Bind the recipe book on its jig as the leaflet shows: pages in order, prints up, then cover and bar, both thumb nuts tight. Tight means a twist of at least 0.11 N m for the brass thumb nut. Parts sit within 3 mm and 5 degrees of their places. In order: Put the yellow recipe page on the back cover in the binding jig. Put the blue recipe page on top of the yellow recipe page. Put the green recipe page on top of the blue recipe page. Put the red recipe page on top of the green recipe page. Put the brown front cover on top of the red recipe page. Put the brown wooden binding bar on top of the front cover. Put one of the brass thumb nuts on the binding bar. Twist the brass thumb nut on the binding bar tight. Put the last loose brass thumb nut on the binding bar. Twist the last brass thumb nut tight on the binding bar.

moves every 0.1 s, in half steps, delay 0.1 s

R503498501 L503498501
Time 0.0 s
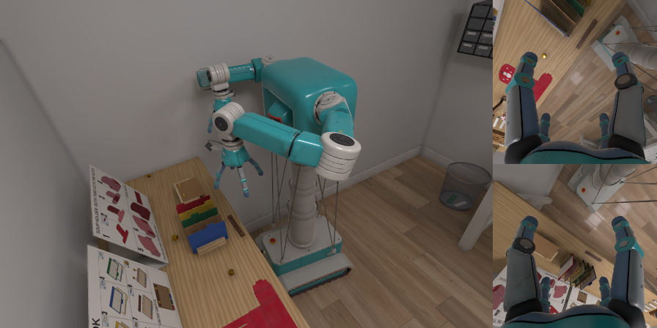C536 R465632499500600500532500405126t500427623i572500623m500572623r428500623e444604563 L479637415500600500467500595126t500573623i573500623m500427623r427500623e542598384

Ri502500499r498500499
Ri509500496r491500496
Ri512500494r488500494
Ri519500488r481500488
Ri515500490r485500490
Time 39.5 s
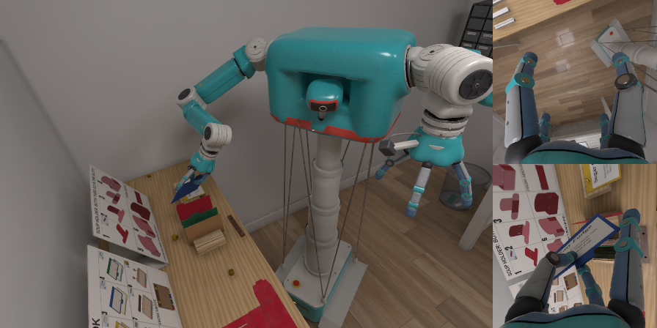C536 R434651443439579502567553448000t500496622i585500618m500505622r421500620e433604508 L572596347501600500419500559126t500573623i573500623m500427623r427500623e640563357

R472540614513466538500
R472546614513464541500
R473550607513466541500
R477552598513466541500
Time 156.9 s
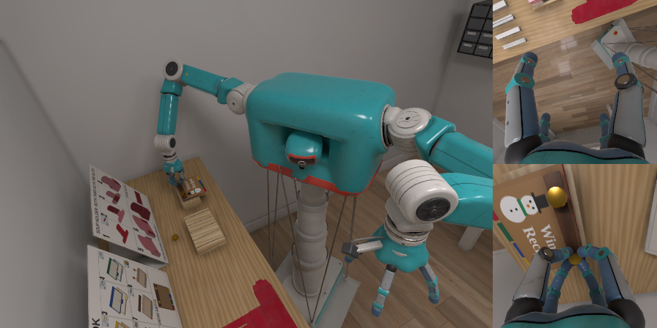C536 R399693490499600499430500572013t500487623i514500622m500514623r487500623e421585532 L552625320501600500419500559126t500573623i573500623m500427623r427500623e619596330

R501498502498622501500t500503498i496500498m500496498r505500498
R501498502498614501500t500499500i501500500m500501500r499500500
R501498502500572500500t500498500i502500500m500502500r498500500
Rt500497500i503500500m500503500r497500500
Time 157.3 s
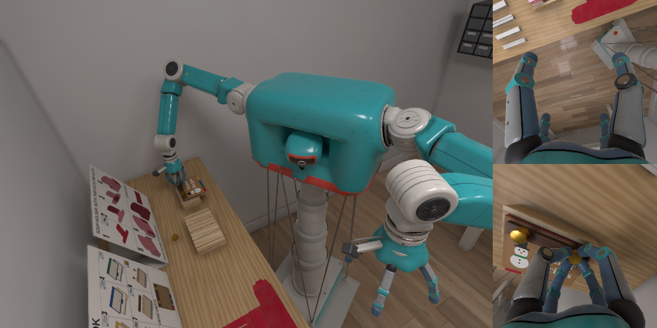C536 R399693490499600499506501600016t500485623i515500623m500515623r485500623e421585532 L552625320501600500419500559126t500573623i573500623m500427623r427500623e619596330

Rt500496500i504500500m500504500r496500500
R500500500500500500500t500492500i508500500m500508500r491500500
Ri506500500r493500500
hold
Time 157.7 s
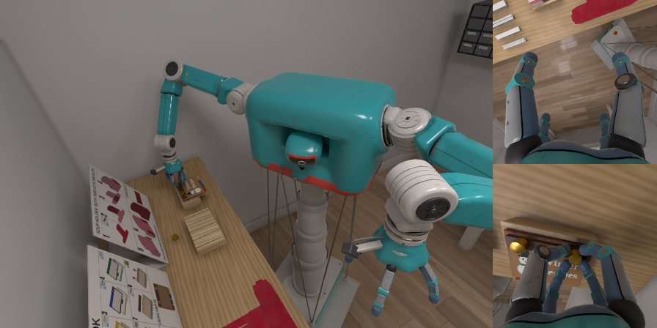C536 R399694490499600499511501599028t500479623i521500623m500520623r480500623e421585533 L552625320501600500419500559126t500573623i573500623m500427623r427500623e619596330

R500496500500492500500m500502500
R501496502500450500500
R501496502500404500500
R501498502500384500500
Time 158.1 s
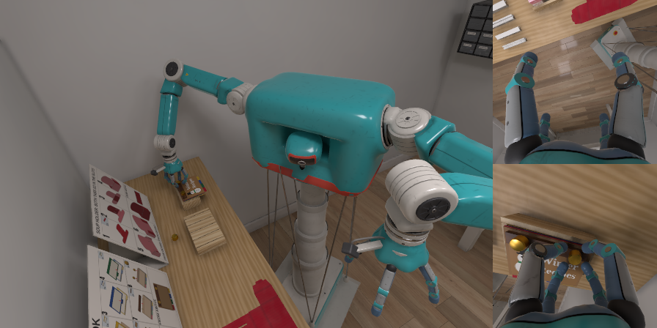C536 R399693490499600499486501599034t500476623i523500623m500523623r477500623e421585532 L552625320501600500419500559126t500573623i573500623m500427623r427500623e619596330

R500496500500380500500
R500496500500378500500
R501498502500378500500
R501498502500378500500
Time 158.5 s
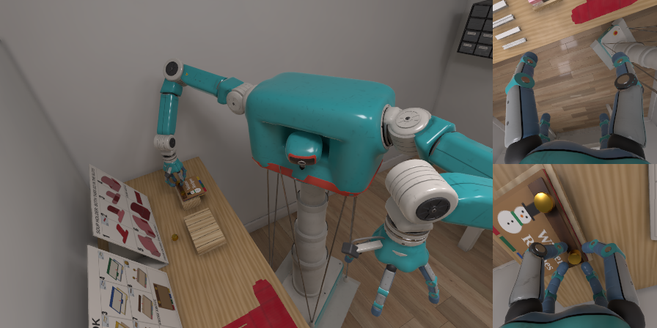C536 R399693490499600499414499551034t500476623i523500623m500523623r476500623e421585532 L552625320501600500419500559126t500573623i573500623m500427623r427500623e619596330

R501498502500378500500
R500498500500380500500
R500498500500380500500
R502496499500378500500
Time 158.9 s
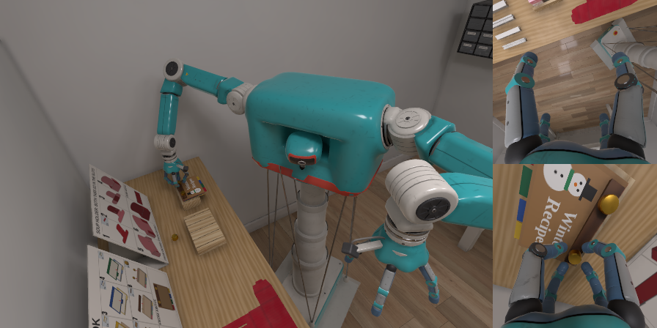C536 R399693490499600499406498465034t500476623i523500623m500523623r476500623e421585533 L552625320501600500419500559126t500573623i573500623m500427623r427500623e619596330

R501496502500378500500t500501500
R501498502501378502500
R501498502501378502500
R502498499502378499500
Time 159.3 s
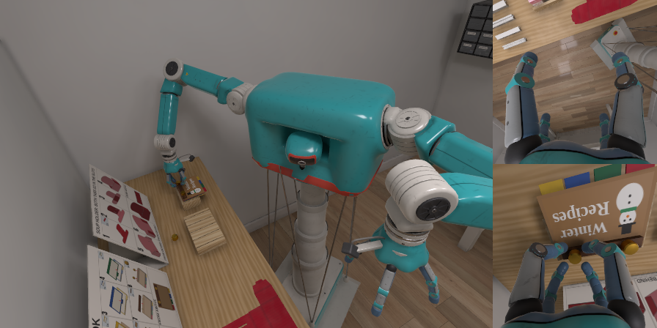C536 R399693490498600499469498405033t500477623i523500623m500523623r476500623e421584532 L552625320501600500419500559126t500573623i573500623m500427623r427500623e619596330

R500498500502380499500
R500498500500380500500
R501498502500378500500
R501496502500378500500
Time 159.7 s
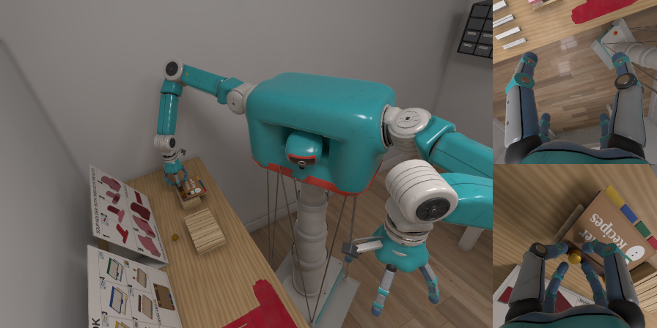C536 R399693490499600499555500417033t500477623i523500623m500523623r476500623e421585532 L552625320501600500419500559126t500573623i573500623m500427623r427500623e619596330

R501496502500378500500
R500498500500378500500
R500498500500378500500t500505500i497500500m500496500r505500500
R500498500500380500500i496500500m500495500
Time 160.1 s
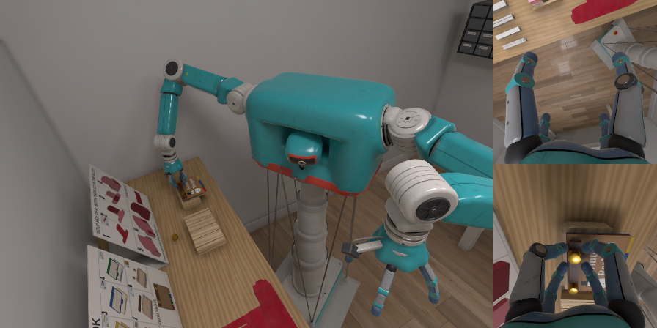C536 R399693490499600499600501492033t500477623i523500623m500523623r477500623e421585532 L552625320501600500419500559126t500573623i573500623m500427623r427500623e619596330

R501498502500380500500t500505500i496500500m500495500r506500500
R501498502500378500500t500505500i496500500m500495500r506500500
R501496502500386500500t500505500i496500500m500495500r506500500
R500496500500428500500t500505500i496500500m500495500r506500500
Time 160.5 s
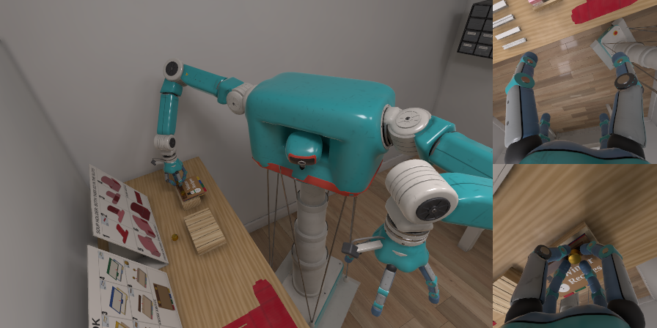C536 R399693490499600499569501572020t500484623i519500623m500518623r483500624e421584532 L552625320501600500419500559126t500573623i573500623m500427623r427500623e619596330

R500498500500474500500t500501500i495500500m500495500r506500500
Ri495500500m500497500r501500499
R501498502i495500500m500499499
R501498502500508500500t500506497i495500497m500493496r509500495
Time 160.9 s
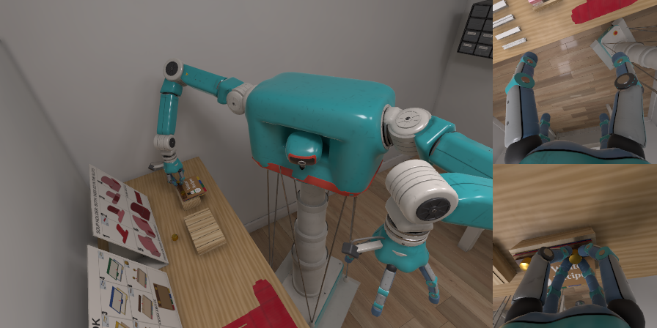C536 R399693490499600499552501585017t500485624i515500624m500515624r485500624e421584532 L552625320500600500419500559126t500573623i573500623m500427623r427500623e619596330

R501498502500550500500t500510495i491500494m500488494r515500493
R502498499500596500500t500511495i490500494m500487494r516500493
R500498500500616500500t500509496
R501498502498620501500t500509496i489500494m500487494
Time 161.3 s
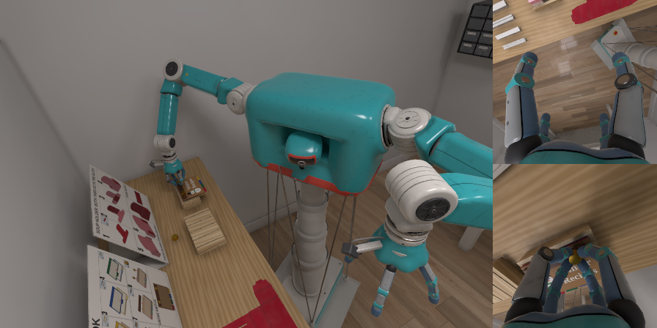C536 R399693490499600499585501552014t500487623i514500623m500514623r487500623e421585532 L552625320501600500419500559126t500573623i573500623m500427623r427500623e619596330

R501498502501622502500t500510495i487500493m500485493r516500492
R501498502500622500500t500512494i485500492m500484492r517500491
R500498500500622500500m500484491r518500490
R500498500500622500500
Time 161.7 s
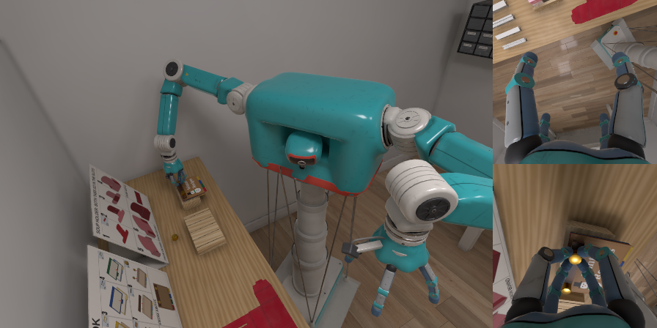C536 R399693490499600499594501466013t500487623i514500622m500514623r487500623e421585533 L552625320501600500419500559126t500573623i573500623m500427623r427500623e619596330

R500498500500622500500
R500498500500620500500
R501498502500620500500
R501498502500622500500
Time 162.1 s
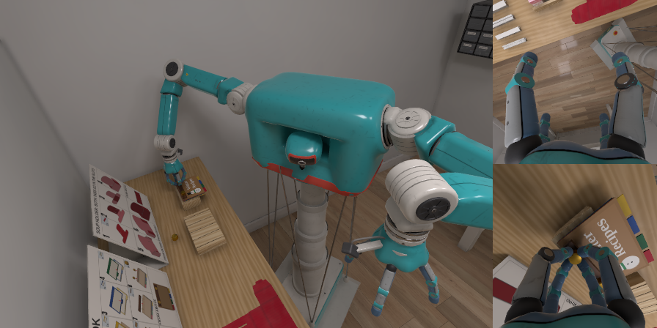C536 R399693490499600499533500405013t500487623i514500622m500513623r487500623e421585533 L552625320501600500419500559126t500573623i573500623m500427623r427500623e619596330

R501498502500622500500
R501498502498622501500
R501498502498622501500
R500498500500622500500
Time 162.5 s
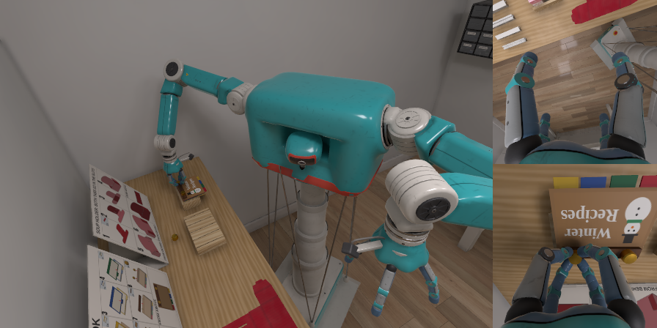C536 R399693490498600499446498416013t500487623i514500622m500513623r487500623e421585533 L552625320501600500419500559126t500573623i573500623m500427623r427500623e619596330

R500498500500622500500
R500498500498622501500
R501498502498620501500
R501498502499620498500
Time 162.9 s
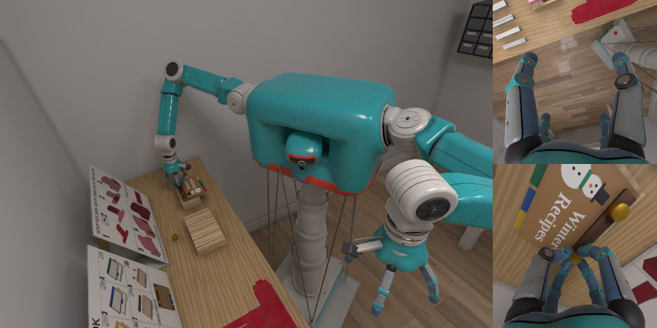C536 R399694490498600499401498490013t500487623i514500622m500513623r487500623e421585533 L552625320501600500419500559126t500573623i573500623m500427623r427500623e619596330

R501498502499622498500
R501498502500622500500
R501498502499622503500
R501498502499622503500t500509495i488499494m500488494r513499493
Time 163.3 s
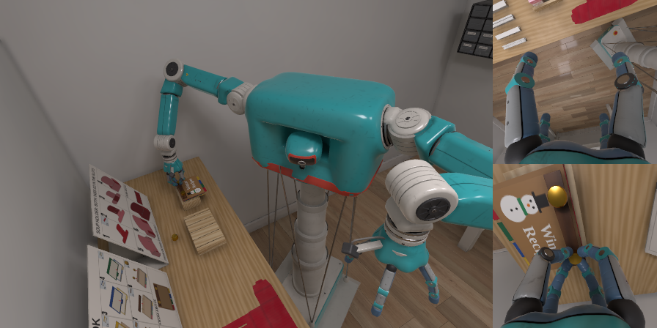C536 R399694490499600499430500572013t500487623i514500622m500513623r487500623e421585533 L552625320501600500419500559126t500573623i573500623m500427623r427500623e619596330

R501498502500622500500t500503498i496500498m500496498r505500498
R501498502500614500500t500499500i501500500m500501500r499500500
R501498502500572500500t500498500i502500500m500502500r498500500
Rt500497500i503500500m500503500r497500500
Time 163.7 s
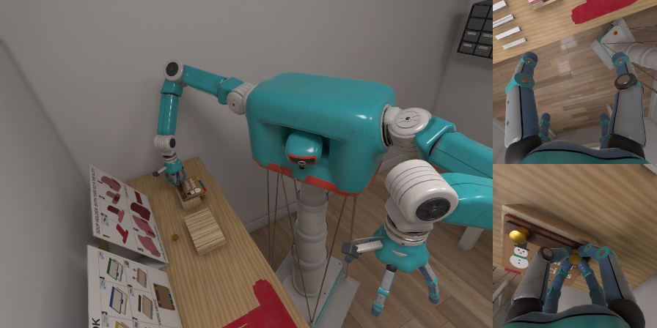C536 R399694490499600499506501600016t500485623i516500623m500515623r486500624e421585533 L552625320501600500419500559126t500573623i573500623m500427623r427500623e619596330

Rt500496500i504500500m500504500r496500500
Rt500491500i509500500m500508500r490500500
Rt500493500i506500500r492500500
hold
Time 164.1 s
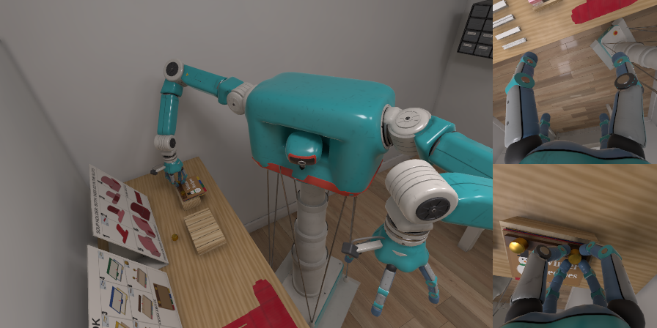C536 R399694490499600499511501599028t500478624i521500623m500520623r480500624e421585533 L552625320501600500419500559126t500573623i573500623m500427623r427500623e619596330

R500498500500492500500
R500498500500450500500
R500498500500406500500
R502496499500384500500
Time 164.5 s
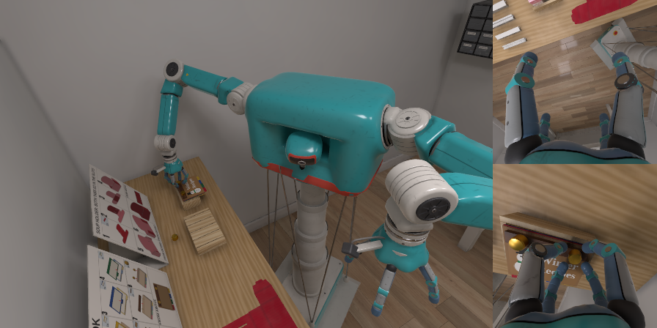C536 R399694490499600500486500599034t500476623i524500623m500523623r476500624e421585533 L552625320501600500419500559126t500573623i573500623m500427623r427500623e619596330

R500496500500380500500
R501496502500378500500
R501498502500378500500
R501498502500378500500
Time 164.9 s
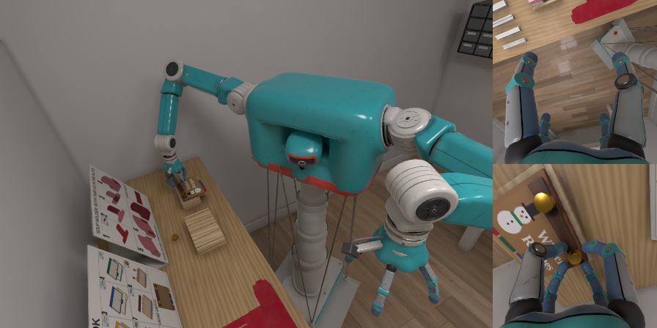C536 R399693490498600499414499551034t500476623i524500623m500523623r476500624e421585533 L552625320501600500419500559126t500573623i573500623m500427623r427500623e619596330

R500498500500380500500
R500498500502380499500
R501498502502378499500
R501498502500378500500
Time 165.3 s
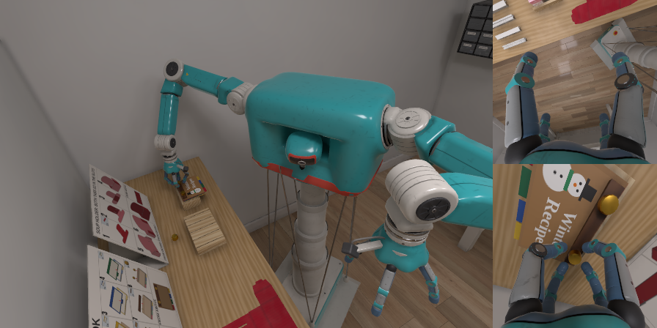C536 R399694490499600500406498465034t500476623i524500623m500523623r476500624e421585533 L552625320501600500419500559126t500573623i573500623m500427623r427500623e619596330

R500496500500378500500t500501500r501500499
R500496500500378500500
R500498500500378500500
R501498502500380500500
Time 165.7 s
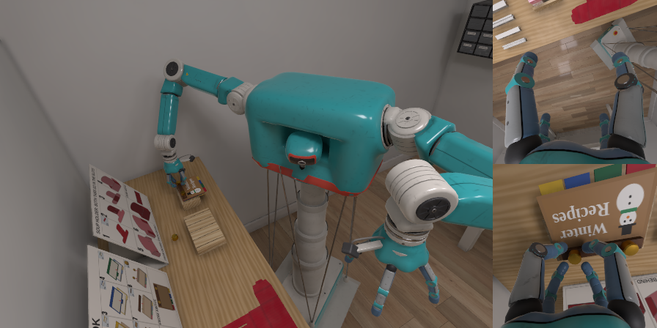C536 R399693490498600499470499405033t500477623i524500623m500523623r477500623e421585533 L552625320501600500419500559126t500573623i573500623m500427623r427500623e619596330

R501498502500380500500
R500496500500378500500
R500498500500378500500
R500498500501378502500
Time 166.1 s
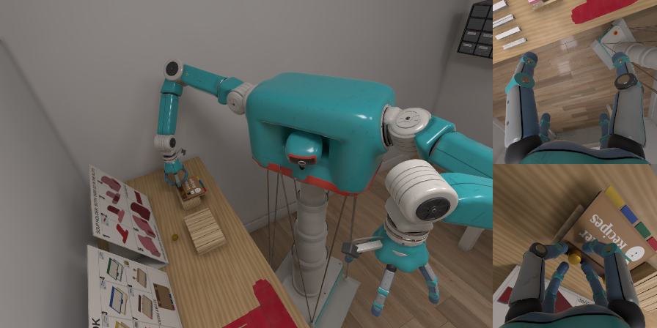C536 R399693490499600499555500417033t500477623i524500623m500523623r477500623e421585533 L552625320501600500419500559126t500573623i573500623m500427623r427500623e619596330

R501498502501378502500
R501496502502378499500
R501496502502380499500t500505500i497500500m500496500r503500500
R500498500500380500500t500506500i496500500m500495500r504500500
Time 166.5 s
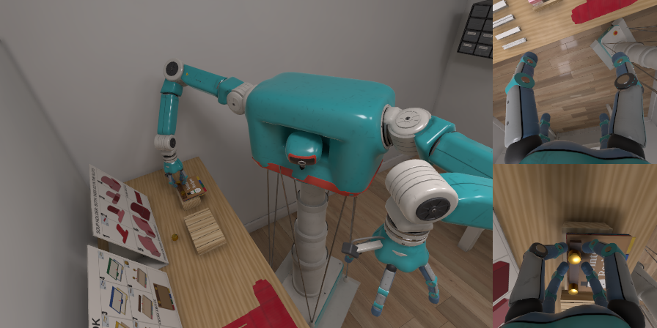C536 R399693490499600500600501492033t500477623i524500623m500523623r477500623e421585533 L552625320501600500419500559126t500573623i573500623m500427623r427500623e619596330

R500498500500378500500t500506500m500495500
R500498500500378500500t500506500i496500500m500495500r504500500
R501498502500386500500t500506500i496500500m500495500r504500500
R501498502500428500500t500506500i496500500m500495500r504500500
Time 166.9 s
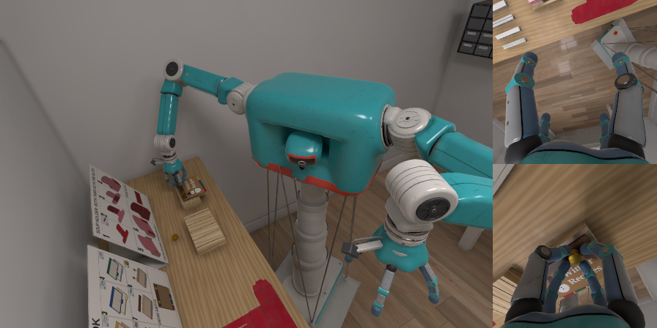C536 R399693490499600499569501572020t500485624i519500623m500518623r482500623e421585533 L552625320501600500419500559126t500573623i573500623m500427623r427500623e619596330

R501498502500474500500t500501499i496500500m500495499r504500500
Rt500500499i496500500m500499499r505500500
Ri495500500r499500500
R501498502500508500500i495500500r499500499
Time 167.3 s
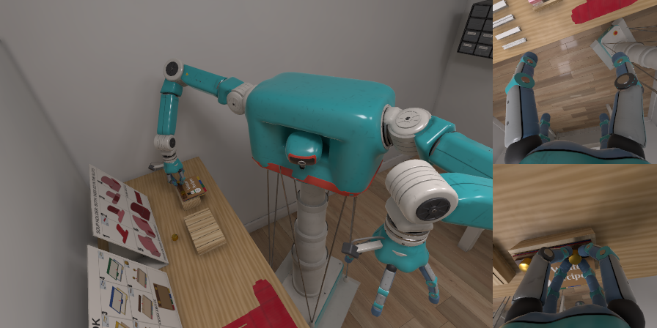C536 R399693490498600499552501585017t500485624i515500623m500516624r484500624e421585533 L552625320501600500419500559126t500573623i573500623m500427623r427500623e619596330

R501498502500550500500t500505498i495500497m500493497r507500497
R501498502500596500500t500509496i491500495m500487495r513500495
R500498500498616501500t500508496m500488495
R500498500498620501500t500508496i490500495m500488495r513500494
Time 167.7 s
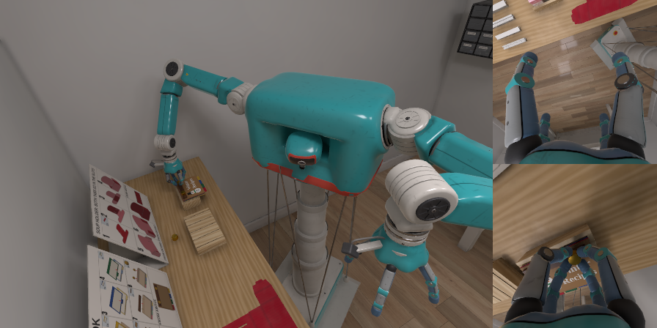C536 R399693490499600499585501552014t500487623i513500623m500515623r485500623e421585533 L552625320501600500419500559126t500573623i573500623m500427623r427500623e619596330

R500498500500622500500t500509495i489500493m500487493r514500493
R501498502500622500500t500510495i487500493m500485492r515500492
R501498502500622500500t500511494i486500492m500483491r516500491
R501498502500622500500
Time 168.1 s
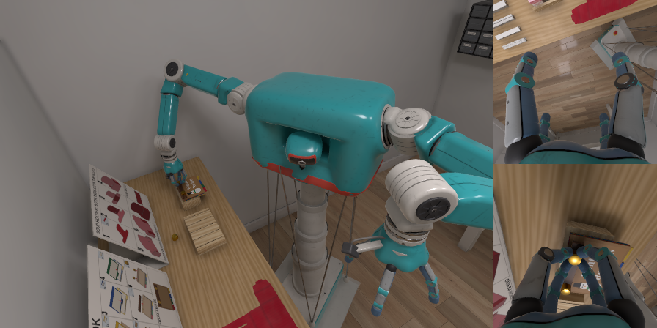C536 R399694490499600499594501466013t500487623i513500622m500514623r486500623e421585533 L552625320501600500419500559126t500573623i573500623m500427623r427500623e619596330

R501498502500622500500
R501498502500620500500
R501498502500620500500
R501498502500622500500
